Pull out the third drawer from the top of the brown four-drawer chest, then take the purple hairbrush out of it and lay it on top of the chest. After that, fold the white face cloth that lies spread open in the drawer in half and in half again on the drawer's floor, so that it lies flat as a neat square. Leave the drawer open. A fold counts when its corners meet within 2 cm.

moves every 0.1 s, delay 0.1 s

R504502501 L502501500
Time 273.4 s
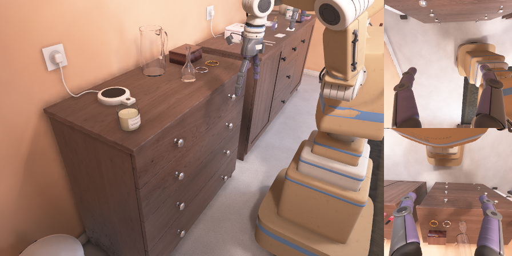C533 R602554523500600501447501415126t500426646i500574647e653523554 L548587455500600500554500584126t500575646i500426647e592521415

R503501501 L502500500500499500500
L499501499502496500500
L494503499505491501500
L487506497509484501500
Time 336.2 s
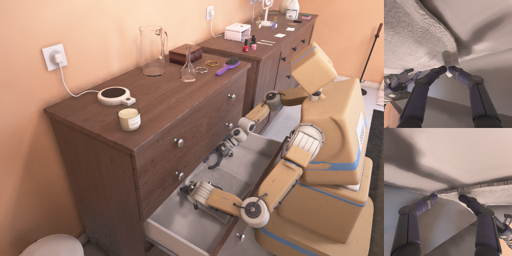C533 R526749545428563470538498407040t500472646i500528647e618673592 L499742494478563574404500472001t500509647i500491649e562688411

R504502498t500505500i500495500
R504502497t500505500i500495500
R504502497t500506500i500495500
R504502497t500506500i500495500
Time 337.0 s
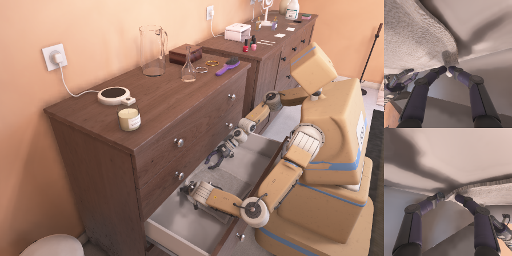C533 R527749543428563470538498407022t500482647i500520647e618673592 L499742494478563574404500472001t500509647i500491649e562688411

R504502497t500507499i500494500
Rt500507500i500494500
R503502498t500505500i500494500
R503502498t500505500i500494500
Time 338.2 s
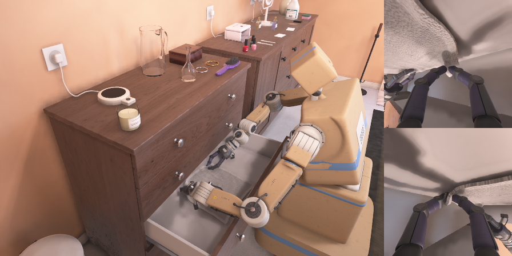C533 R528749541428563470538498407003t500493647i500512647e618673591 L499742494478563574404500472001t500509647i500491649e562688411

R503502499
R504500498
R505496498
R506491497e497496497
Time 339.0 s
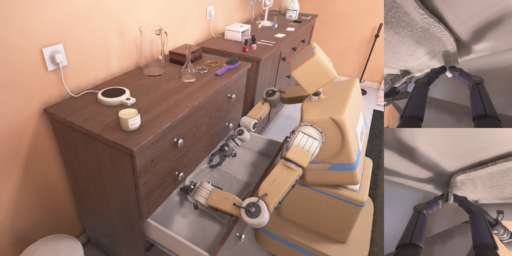C533 R530744539429563469538498408003t500493647i500512648e617669593 L499742494478563574404500472001t500509647i500491649e562688411

hold
hold
hold
R503498499 L503499498
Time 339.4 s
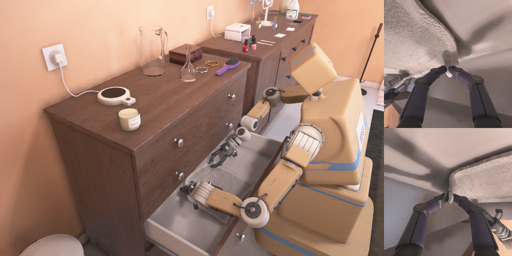C533 R531743539429563469538498408003t500493647i500512648e617668594 L499742494478563574404500472001t500509647i500491649e562688411

R505495498 L505497497499500500500
R507491496499500501500 L507492494
R510488494 L510488492498500500500
R513484490499500500500 L513484490498500499500e500496497
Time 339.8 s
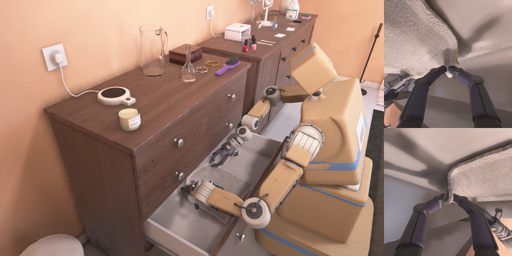C533 R533740537428563469538498408003t500493647i500512648e617666596 L501739492478565573404500472001t500509647i500491649e563686408

R516481487 L516481487498500499500e502494493
R519481485499500499500 L519481484498501499500e503491490
R520483484498500499500 L521482483497501499500
R522485482 L523484481497500499500
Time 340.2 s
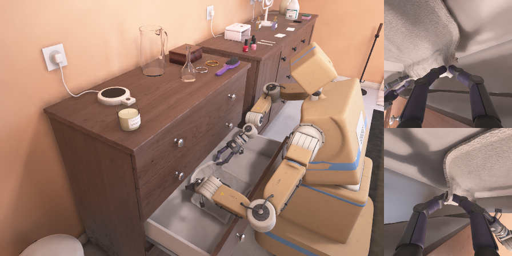C533 R540732532429563468538496408003t500493647i500512648e617662598 L508732487480567571404500473001t500509647i500491649e566681401

R524487481499500499500 L525486479497500499500
R525492480499500498500 L526492479497501499500e511491487
R525497479499499498500 L526497479
R525504480499499497500e498506493 L526503479498500499500
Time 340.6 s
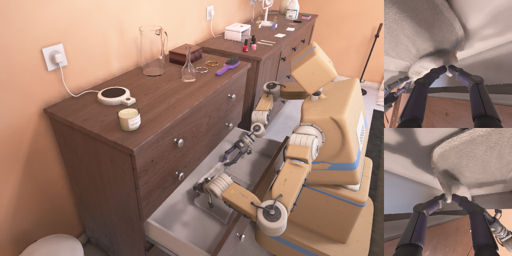C533 R549729524430564467538494408003t500493647i500512648e617661597 L518728479481570568404500473001t500509647i500491649e573675393

R525509481499499497500e498509492 L525507480497500499500
R522512483499499497500e499512492 L522511483
R519514485499499497500e500514492 L519513486498501499500
R515515488499499497500e501513493 L516514489497501499500
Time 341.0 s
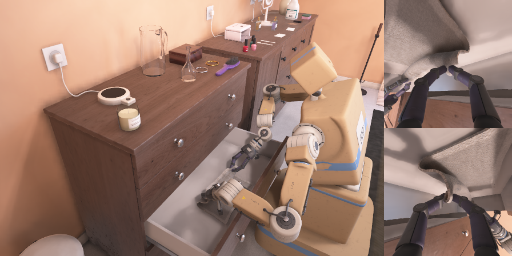C533 R558733517434566465539491408003t500493647i500513648e616665594 L526732472482573566404500473001t500509647i500491649e582677390

R512515491500500497500 L512514492
R509514493500499497500 L510514493498501500500
R508513495499499497500 L509513494498500500500
R506510497499499497500 L507509495498500499500
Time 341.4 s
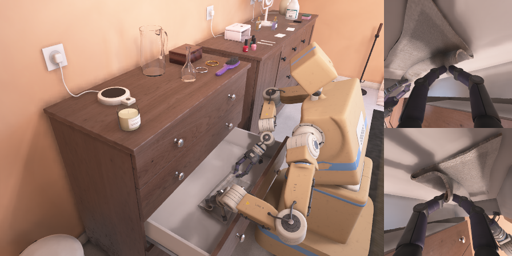C533 R562739514437569464540489409003t500493647i500513648e616668592 L530738469483575563404500474001t500509647i500491649e586679389

R504507498 L505506497498500499500
R503503498500500498500 L503502498
R502501499500500499500
hold
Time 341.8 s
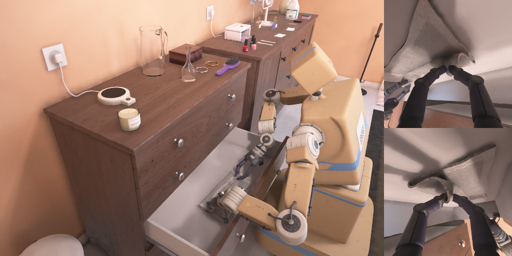C533 R563741513439570463540487409003t500493647i500513648e616669591 L531740468483577562404500474001t500509647i500491649e586679389

hold
R502497499 L503497499500501500500
R503495498 L505494498500502500500
R505492497 L506491496499503500500
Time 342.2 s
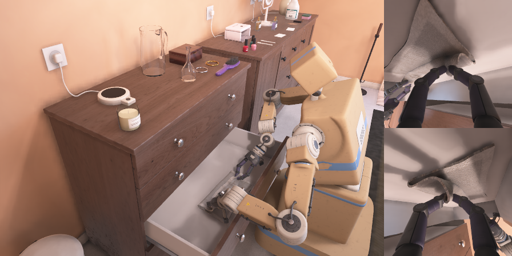C533 R563740513439570463540487409003t500493647i500513648e616669591 L531739468484577562403500475001t500509647i500491649e586678389

R506492496499499500500 L508491495499503499500
R507495496 L509494494499504498500
R507499495 L509498494499504498500
R507504495 L508503494499504499500
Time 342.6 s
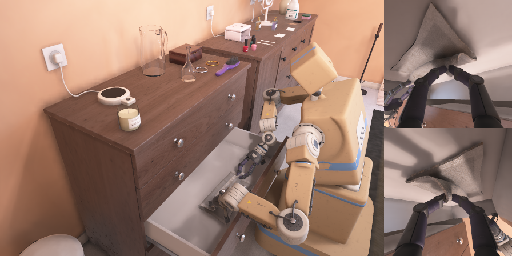C533 R566738511439570462541487410003t500493647i500513648e616669591 L534737466489578561402502480001t500509647i500491649e585676388

R506507496499499500500 L507506495499503499500
R505508497 L506506496499502499500
R504506498 L505505497499502500500
R503503499
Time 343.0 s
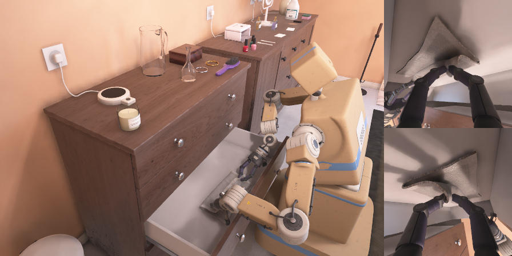C533 R567740510439569461541486410003t500493647i500513648e617671591 L536740464491579560401502483001t500509647i500491649e586676388

hold
hold
hold
hold
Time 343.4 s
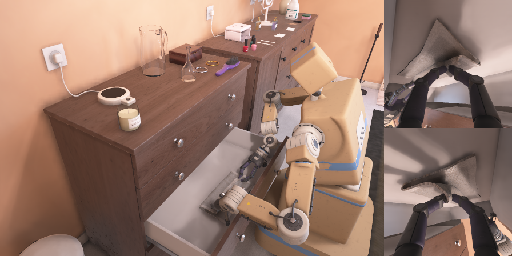C533 R567741510439569461542486410003t500493647i500513648e617671591 L536740464492579560401502483001t500509647i500491649e586676388

hold
hold
L502499500
hold
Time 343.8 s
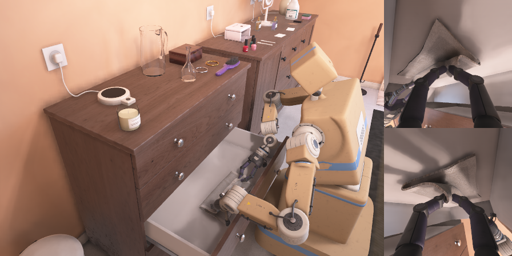C533 R567741510439569461542486410003t500493647i500513648e617671591 L536740464492579560401502483001t500509647i500491649e586676388

hold
R502500500 L503499501500501500500
R504500500 L505499502
R505500501501499499500 L506498502500502500500
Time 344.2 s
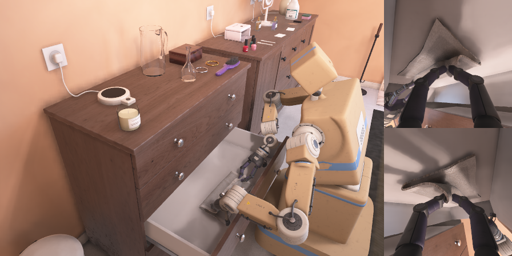C533 R568741510439569461542486410003t500493647i500513648e617671591 L536740465492579560401502484001t500509647i500491649e585676388

R506500501e500497502 L507498502500503499500
R505500501500499499500 L506499502499503499500
R504500500 L505499502
R503500500 L504499501500501500500
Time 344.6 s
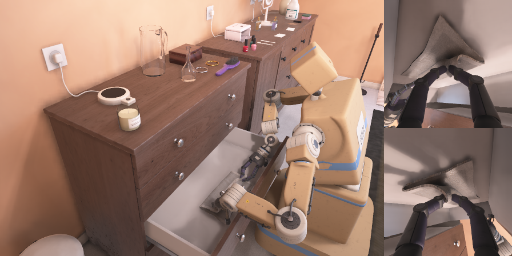C533 R569741510441570460543486411003t500493647i500513648e617670592 L538740466495580559401503487001t500509647i500491649e584675388

hold
hold
L502499499
Rt500506497 Li500516492
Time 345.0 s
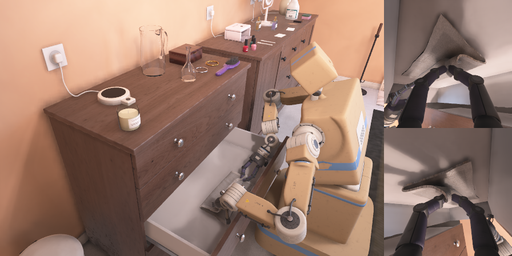C533 R570741510441570460543486411003t500493647i500513648e617670592 L538740466495580560401503488001t500509647i500491649e584675388

Rt500500499i500497498 Lt500496497i500509495
Rt500488499i500507499 Lt500509499i500494498
Rt500481499i500513499 Lt500518499i500484498
Rt500481499i500515499 Lt500519500i500481499
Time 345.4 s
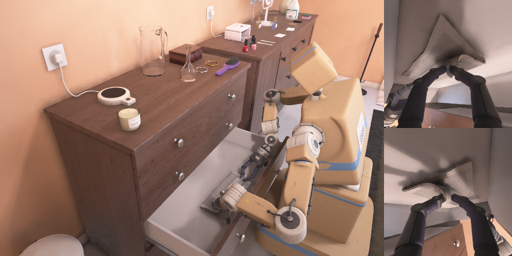C533 R570741510441570460543486411018t500483646i500517647e617670592 L538740466495580560401503488013t500516646i500487647e584675388

Rt500489500i500510500 Lt500512500i500485500
Rt500496500 Li500493500
Li500498500
hold
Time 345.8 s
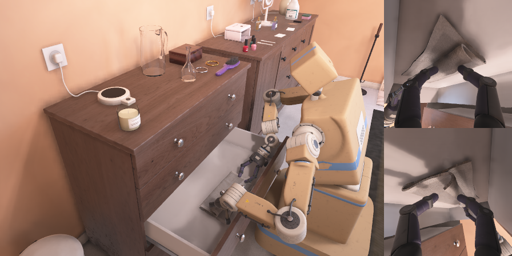C533 R570741510441570460543486411038t500472646i500527647e617670592 L538740466495580560401503488039t500528646i500472647e584675388

Lt500499500
hold
hold
hold
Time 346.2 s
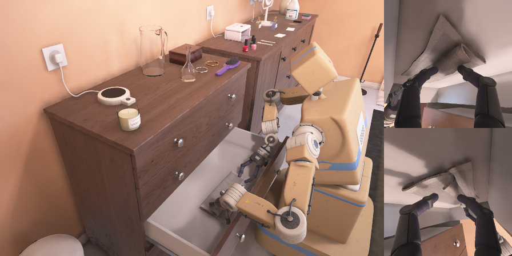C533 R570741510441570460543486411038t500472646i500527647e617670592 L538740466495580560401503488038t500527646i500473647e584675388

hold
hold
R501497500 L502496500
R501494500 L502493500
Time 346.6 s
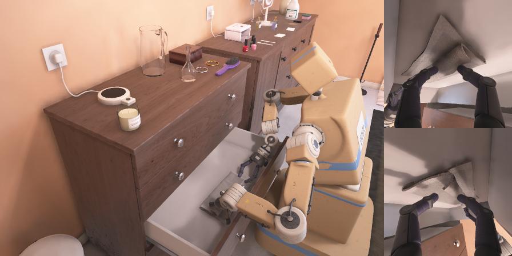C533 R570740510441570460543486411038t500472646i500527647e617670592 L538740466495580560401503488038t500527646i500472647e584675388

R501489500 L503488499
R501485500 L503485499
R501482500 L502481500
R501481500 L502480500
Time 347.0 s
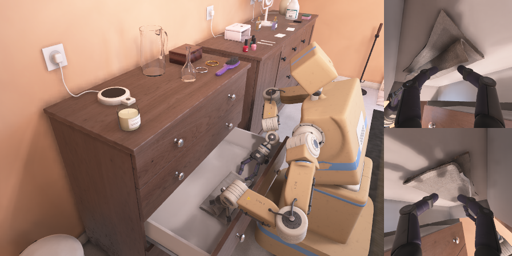C533 R570735511441570460543486411038t500472646i500527647e616667592 L538734466495580560401503488038t500527646i500472647e584673387

R501482499 L502481500
R502483499 L502482500
R502487499e498491501 L502486500
R502491499 L502491500
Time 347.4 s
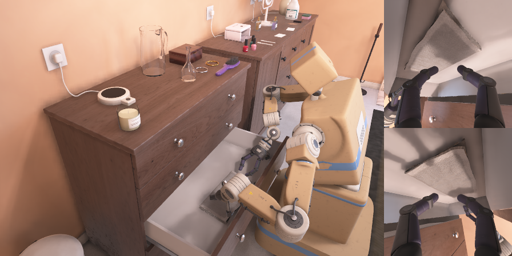C533 R570728510441570460543485411038t500472646i500527647e615663592 L538727466495580560401503488038t500527646i500472647e583672387

R501496500501500500500 L502495500
hold
hold
hold
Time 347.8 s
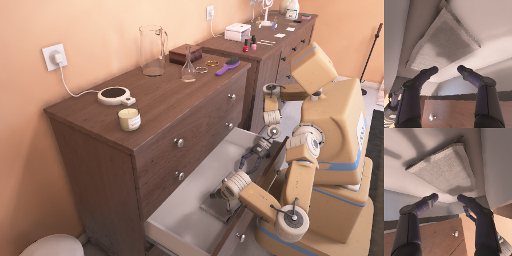C533 R570727510441570461543486411038t500472646i500527647e614661592 L538726466495580560401503488038t500527646i500472647e583672387

R501498500 L502497500
R501494500e506507506 L501493500e490490502
R501487500e510508506 L501486500501500501500e491484502
R502482500e512503505 L502481500e491478502
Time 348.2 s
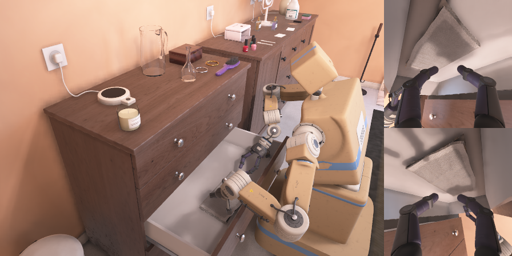C533 R569724510441570461543486411038t500472646i500527647e616662592 L538724466494580560401503488038t500527646i500473647e583670387

R502477500e512496504 L503476500e490475502
R501473500e512492503 L502472500e489473502
R501473499500500501500e511489502 L502472500e489471502
R502475500e510487502 L503474499e490470502
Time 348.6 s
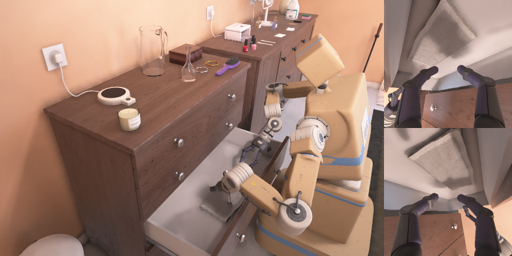C533 R569714511441570461543486411038t500472646i500527647e620658592 L538713466494580560401502487038t500527646i500472647e583662387

R502478500e510487502 L503477499e490471502
R501479500e510486501 L503477500e490471502
R502479499e509486500 L503478500e490471502
R502477499e509484500 L503476499e490470501
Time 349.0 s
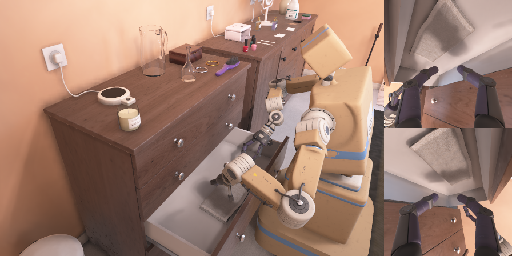C533 R569705510440570461543487411038t500472646i500527647e623652592 L538704466494580560401502487038t500527646i500473647e583653387

R502479500e509485501 L504478499e490470502
R502478500e509484500 L504477499e490469502
R502478500e508484500 L504477500e490469502
R502479500e508484500 L503478499e490470502
